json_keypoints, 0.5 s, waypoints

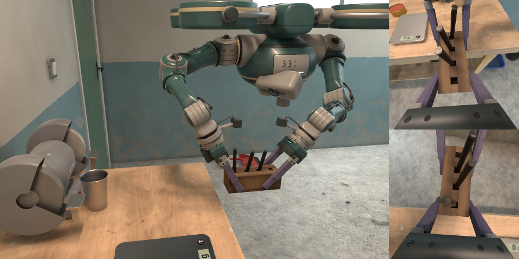R 355 -246 80, 1 47 -88, 100 0 1, 60. L 355 -165 82, 0 -68 -73, -100 0 -1, 60. Camera 1078 -477 497, -93 15 -33, 16 99 0
{"right": {"points": [353.9, -302.7, 186.0, 314.9, -246.1, 79.9, 394.6, -246.3, 80.4]}, "left": {"points": [354.3, -83.1, 169.5, 315.0, -165.4, 81.9, 394.8, -165.2, 82.3]}}

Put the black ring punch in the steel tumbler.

{"right": {"points": [353.7, -304.3, 188.7, 308.7, -246.7, 83.0, 400.5, -247.0, 83.7]}, "left": {"points": [355.4, -83.0, 169.9, 320.3, -165.1, 82.5, 390.3, -165.4, 82.7]}}
